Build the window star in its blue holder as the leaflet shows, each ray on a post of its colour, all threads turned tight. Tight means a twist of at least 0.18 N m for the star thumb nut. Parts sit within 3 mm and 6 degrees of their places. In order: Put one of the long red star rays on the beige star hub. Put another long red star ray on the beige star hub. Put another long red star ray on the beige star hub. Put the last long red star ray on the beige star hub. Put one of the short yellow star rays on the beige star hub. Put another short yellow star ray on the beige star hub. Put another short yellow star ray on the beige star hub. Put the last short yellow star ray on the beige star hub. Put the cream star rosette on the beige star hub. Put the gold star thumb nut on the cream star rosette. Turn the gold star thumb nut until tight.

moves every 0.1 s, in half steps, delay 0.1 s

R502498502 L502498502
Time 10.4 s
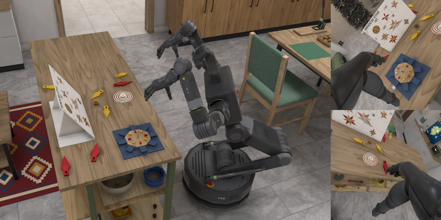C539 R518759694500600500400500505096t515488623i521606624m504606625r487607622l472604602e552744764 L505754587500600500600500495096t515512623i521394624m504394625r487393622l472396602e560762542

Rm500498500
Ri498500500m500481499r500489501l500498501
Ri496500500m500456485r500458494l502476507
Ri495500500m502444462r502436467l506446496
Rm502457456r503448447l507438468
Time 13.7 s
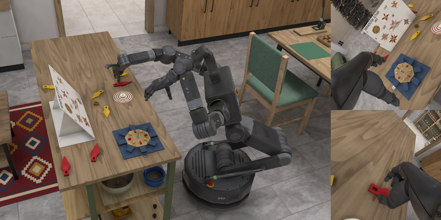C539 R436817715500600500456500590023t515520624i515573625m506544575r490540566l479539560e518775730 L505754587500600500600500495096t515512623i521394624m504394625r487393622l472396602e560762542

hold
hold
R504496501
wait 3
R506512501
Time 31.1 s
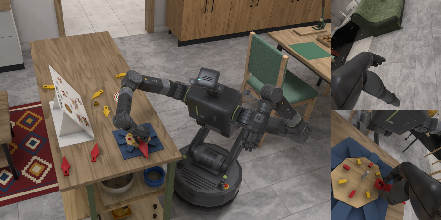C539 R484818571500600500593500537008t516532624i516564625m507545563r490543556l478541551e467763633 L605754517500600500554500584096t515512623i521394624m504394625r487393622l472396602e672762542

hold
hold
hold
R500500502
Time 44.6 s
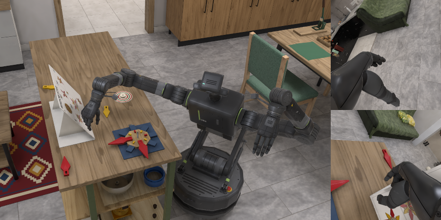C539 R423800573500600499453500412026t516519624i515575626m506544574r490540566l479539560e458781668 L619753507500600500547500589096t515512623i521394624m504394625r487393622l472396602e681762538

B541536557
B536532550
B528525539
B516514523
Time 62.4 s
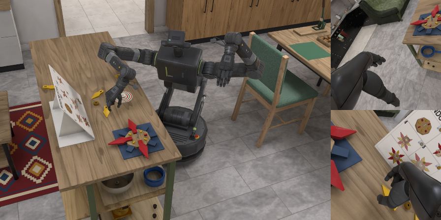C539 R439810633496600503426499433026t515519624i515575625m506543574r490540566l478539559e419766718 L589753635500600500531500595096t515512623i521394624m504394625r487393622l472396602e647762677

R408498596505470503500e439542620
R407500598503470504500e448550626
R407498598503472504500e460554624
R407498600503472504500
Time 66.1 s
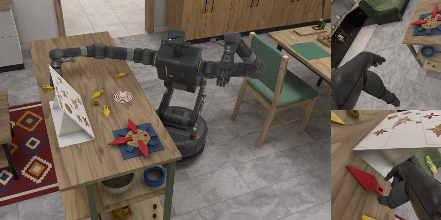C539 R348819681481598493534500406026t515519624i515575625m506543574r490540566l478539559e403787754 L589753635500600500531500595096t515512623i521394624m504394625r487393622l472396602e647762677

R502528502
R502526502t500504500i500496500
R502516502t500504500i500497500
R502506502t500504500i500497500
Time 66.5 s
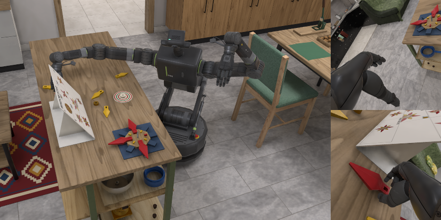C539 R348825681481598493534500406019t515524624i515571625m507543574r490540566l478539559e402789756 L589753635500600500531500595096t515512623i521394624m504394625r487393622l472396602e647762677

Rt500504500i500497500
Rt500504500i500497500
R502498500t500505500i500496500
Rt500505500
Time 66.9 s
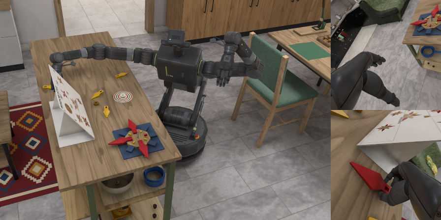C539 R348825681481598493534500406013t515527625i515568625m507543574r490540566l478539559e402790756 L589753635500600500531500595096t515512623i521394624m504394625r487393622l472396602e647762677

Rt500505500i500496501
Rt500501499i500501500
R502488500t502514495i502487496m500500499r500500499l501500499
R502470502t503526490i504475490m500500497r500500497l501500497
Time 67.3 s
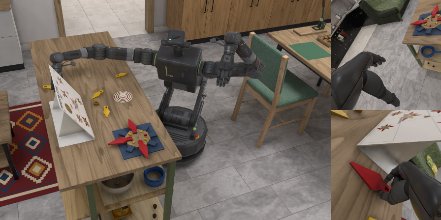C539 R348825681481598493534500406010t515529625i515566626m507543574r490540566l478539559e402790756 L589753635500600500531500595096t515512623i521394624m504394625r487393622l472396602e647762677

R506444511t504529488i505472488e500476502
R513424528t502520493i503479493m500500497r500500497
R524426559t501514496i502486496m500500497r500500497l501500498
R537446591m500500497l500500498
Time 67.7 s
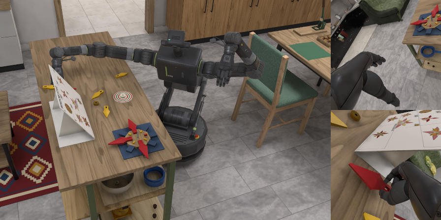C539 R349815684480598492535500406008t515532624i515565625m507544571r490540563l479539556e403787757 L589753635500600500531500595096t515512623i521394624m504394625r487393622l472396602e647762676

R549472614m500500497r500500497l500500498
R558488618t502518494i503482494m500500497r500500497l500500498
R574496589t502521492i504479492m500500497l500501498
R597498545t503524491i505476491m500500497r500501497l500501498
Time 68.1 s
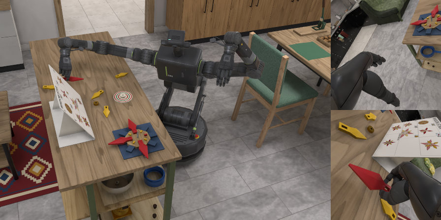C539 R359810705480598492534499406008t515531624i515565625m507544567r490540559l479540554e404794777 L589753635500600500531500595096t515512623i521394624m504394625r487393622l472396602e647762676

R610498492502498498500t503528489i505473489m500500497l500501498
R611496447t504530487i504470486
R604498420t505532486i503469485m500501498r500501499l500501499
R599498411t506532486
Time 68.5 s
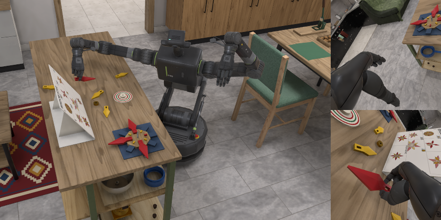C539 R379810701480598493535500406007t514532624i515564625m507544564r490541557l478541551e407799787 L589753635500600500531500595096t515512623i521394624m504394625r487393622l472396602e647762676

R598498409500498500500r499502499
R599496411
R597496411t504529488i505472488
R597498411t503526490i504475490r500501499e489464433
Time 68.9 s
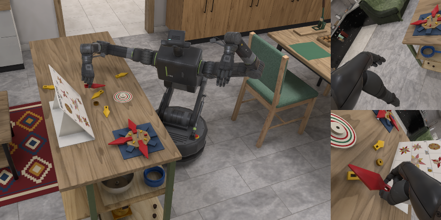C539 R397810683480598493535501406008t515532624i515564625m507545563r490542556l478542551e405795779 L589753635500600500531500595096t515512623i521394624m504394625r487393622l472396602e647762676

R595498411t503521493i503480493m500501499e492458428 Le500496502
R599496413t503519493i504481493e497456423
R595498413t503521493i504480493e502456415
R595496413498498498500t502520493i503481493
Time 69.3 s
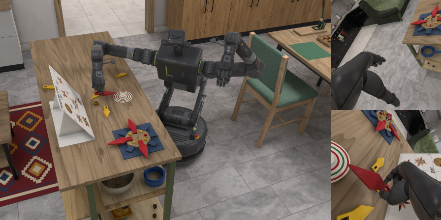C539 R416810665480598493536501407009t515531624i516564625m507546562r490543555l478542551e403787765 L589754635500600500531500595096t515512623i521394624m504394625r487393622l472396602e647762677

R595496411t501514496i501486496
R597498413t502518494i502483494
R595498413t503521493i504480493m500500501e530458398
R595496411t503525491i504476491
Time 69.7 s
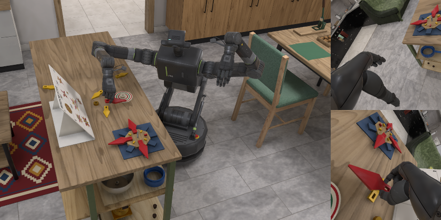C539 R434810647481598493536500407009t515531624i515564625m507546562r490543555l478542551e405779746 L589753635500600500531500595096t515512623i521394624m504394625r487393622l472396602e647762677

R595496411500498500500t503528489i504473489
R595498413t504531487i505470487
R595498413t504532486i505469486
R595496413t505532486i504469485e569478401
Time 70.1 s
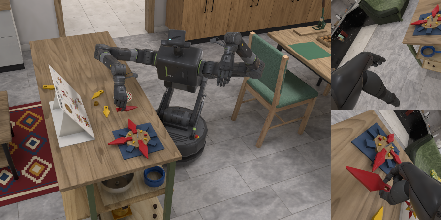C539 R453810629481598493537501407008t514532624i516564625m507546563r490543555l478542551e413772725 L589754635500600500531500595096t515512623i521394624m504394625r487393622l472396602e647762677

R593498414e578480406
R595496413
R593498412
R593496412
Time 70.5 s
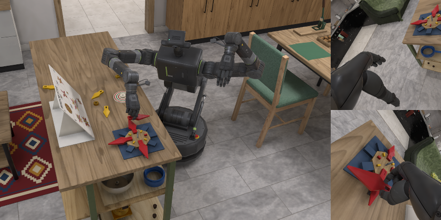C539 R472810611481598493537501407008t514532624i516564625m507546563r490543555l478542551e428769705 L589754635500600500531500595096t515512623i521394624m504394625r487393622l472396602e647762677

R588502417498498500500e605508424
R583506424
R563516441
R539526465
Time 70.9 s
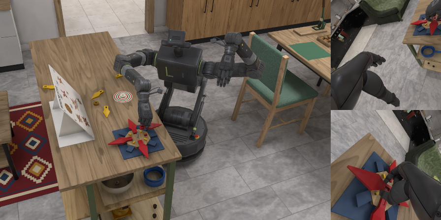C539 R489811594481598493538501407008t514532624i516564625m507546563r490543555l478542551e448770689 L589754635500600500531500595096t515512623i521394624m504394625r487393622l472396602e647762677

R514526486
R501514496t505525490i504476490m500500499
Rt504517494i502484494l500501499
R498496502498500500500t503514496i501487496
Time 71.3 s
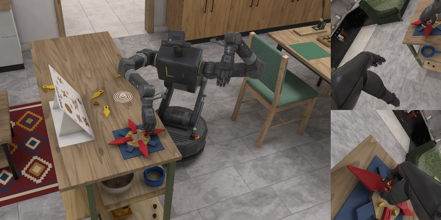C539 R492816590481598493538500407008t515532624i516564625m507546562r490543555l478542551e455774685 L589753635500600500531500595096t515512623i521394624m504394625r487393622l472396602e647761677

hold
hold
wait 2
R497498505
R495498505
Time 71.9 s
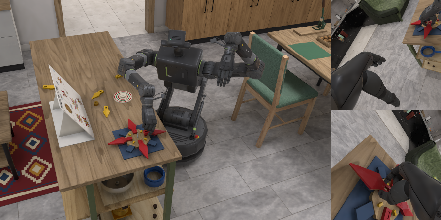C539 R492815590481598492538500407009t516531624i515565625m507546562r490543555l478543550e454774685 L589754635500600500531500595096t515512623i521394624m504394625r487393622l472396602e647761677

R495498505
Rt500514496m500500501l501499501
hold
hold
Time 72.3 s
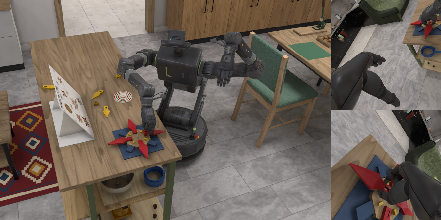C539 R492816591481598492538500407009t516531624i515565625m507546562r490543555l478542550e454774686 L589754635500600500531500595096t515512623i521394624m504394625r487393622l472396602e647761677

R499502506
R497506509500498500500
R497510507
R499510504
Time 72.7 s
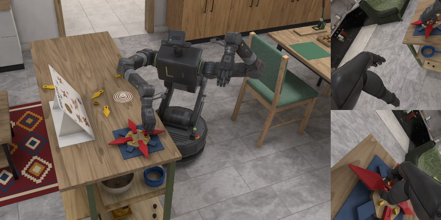C539 R492816591481598492538500408009t515531624i515565625m507546563r490543555l478542551e453774686 L589754635500600500531500595096t515512623i521394624m504394625r487393622l472396602e647761677

R500510502
R498510502
R496506503
hold
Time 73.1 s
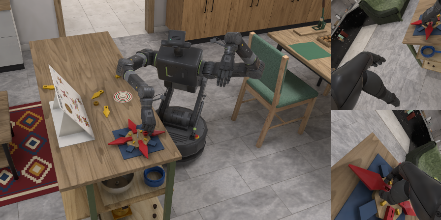C539 R492819591481598492539500408009t515531624i515565625m507546563r490543555l478542551e452775686 L589754635500600500531500595096t515512623i521394624m504394625r487393622l472396602e647761677

hold
R498502502
R496504503500502500500t501511497i502489497
R496504503t500504499i500496499
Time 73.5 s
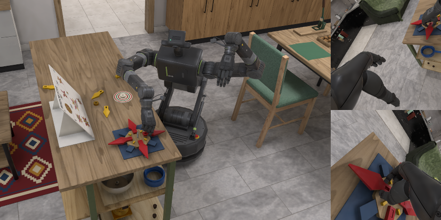C539 R492819591481598492539500408009t515531624i515565625m507546563r490543555l478542551e452775686 L589754635500600500531500595096t515512623i521394624m504394625r487393622l472396602e647761677

R498502502t500499500i500501500
Ri500501500
Rt500498500i500502500
Rt500498500i500502500
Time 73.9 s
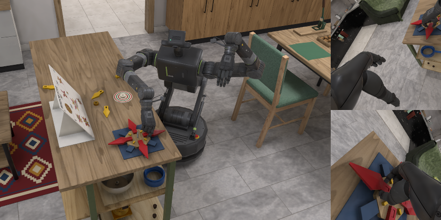C539 R491820591481598492538500408012t515530624i515567625m507546563r490543555l478542551e452776686 L589754635500600500531500595096t515512623i521394624m504394625r487393622l472396602e647761677

Rt500492500i500506500m500499502r500499501l500499501
Rt500490500i500508500m500499505r500497503
Ri500506500m500500506r500499505l500498505
Ri500502500m499500506r500499504l501499504
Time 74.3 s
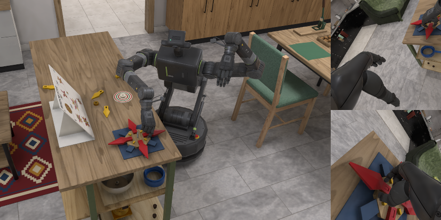C539 R491820591481598492538500407020t515523624i515572625m507545565r490542557l478541551e452776686 L589754635500600500531500595096t515512623i521394624m504394625r487393622l472396602e647761677

Rm499500505r500499507l501498504
Rm500499505r500499505l501499504
Rr500500505l500500504
Rr500500502
